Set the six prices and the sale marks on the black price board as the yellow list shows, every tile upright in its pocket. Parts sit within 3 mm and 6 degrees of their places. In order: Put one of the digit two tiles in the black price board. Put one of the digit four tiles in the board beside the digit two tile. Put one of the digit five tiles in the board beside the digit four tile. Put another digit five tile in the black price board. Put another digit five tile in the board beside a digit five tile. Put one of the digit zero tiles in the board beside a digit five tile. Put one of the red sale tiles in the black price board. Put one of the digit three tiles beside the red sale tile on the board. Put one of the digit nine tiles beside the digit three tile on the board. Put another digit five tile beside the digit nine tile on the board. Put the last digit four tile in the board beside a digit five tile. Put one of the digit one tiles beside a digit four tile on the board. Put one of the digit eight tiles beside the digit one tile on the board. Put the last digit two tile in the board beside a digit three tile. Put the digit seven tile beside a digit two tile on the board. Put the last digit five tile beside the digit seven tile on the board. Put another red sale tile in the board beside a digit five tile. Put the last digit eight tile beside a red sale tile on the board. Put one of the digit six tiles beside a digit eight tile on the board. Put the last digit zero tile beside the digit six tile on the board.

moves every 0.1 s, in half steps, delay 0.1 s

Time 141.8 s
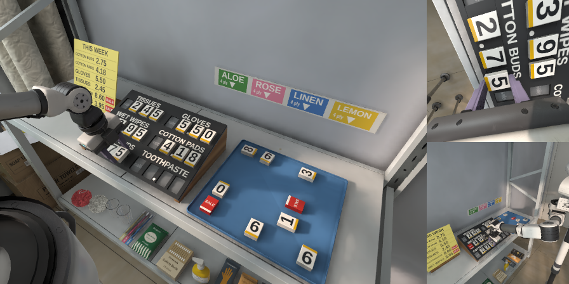C541 R435628386521596520549473583045e387544297

R501508506
R499506506502498502500
R500508504508496505500
R502510502514496505510
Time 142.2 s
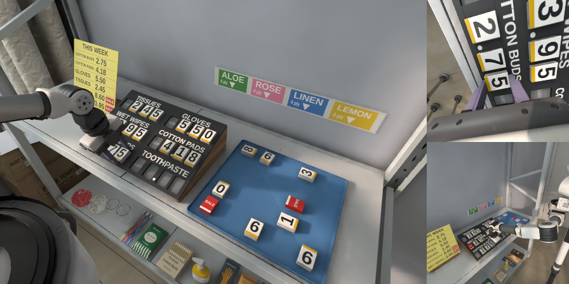C541 R436630387519596522548471583045e387544298

R502506500512498503509
hold
hold
hold
